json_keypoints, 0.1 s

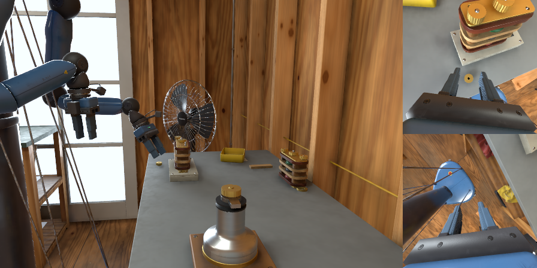R 197 -89 1033, 6 6 -100, 90 -43 3, 38. L 427 102 914, 50 -28 -82, -51 -86 -1, 45. Base. Camera 441 -1072 1227, 13 97 -20, 99 -14 0
{"right": {"points": [190.4, -96.2, 1152.9, 171.0, -76.5, 1032.6, 223.8, -101.7, 1034.2]}, "left": {"points": [367.4, 136.2, 1012.0, 410.6, 74.1, 913.4, 443.3, 129.8, 913.8]}, "base": [0.0, 0.0, 0.000]}

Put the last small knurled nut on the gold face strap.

{"left": {"points": [367.4, 136.1, 1010.6, 410.5, 74.1, 911.9, 443.2, 129.8, 912.4]}, "base": [-0.1, 0.1, 0.000]}
